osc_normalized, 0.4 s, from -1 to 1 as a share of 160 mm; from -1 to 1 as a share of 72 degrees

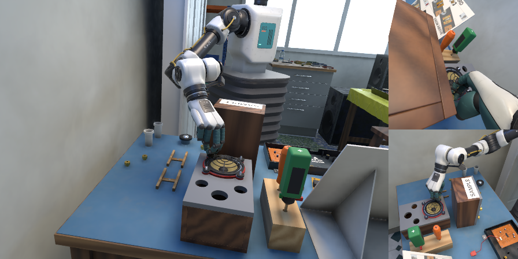R 505 -495 139, 0 0 -100, 99 16 0, 5, tips 13 39 122, 25 62 125, 5 57 123, -10 40 59, -21 40 54. Base. Camera 1092 -833 456, -84 41 -36, 41 91 7

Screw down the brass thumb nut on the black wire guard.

[-0.002, 0.006, 0.003, -0.002, -0.004, -0.237, 1.00, -0.001, -0.082, 0.050, 0.005, 0.050, 0.023, 0.007, 0.056, 0.032, 0.001, 0.003, -0.009, -0.004, 0.011, -0.011, 0.000, 0.000, 0.000]
